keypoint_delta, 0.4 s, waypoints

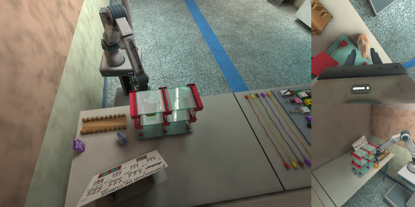R -88 849 554, 0 100 -1, 45 1 90, 45. Base. Camera 1825, -1 85 53, 100 1 0

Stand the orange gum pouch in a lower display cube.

R503473525497494448464503540 B500500500
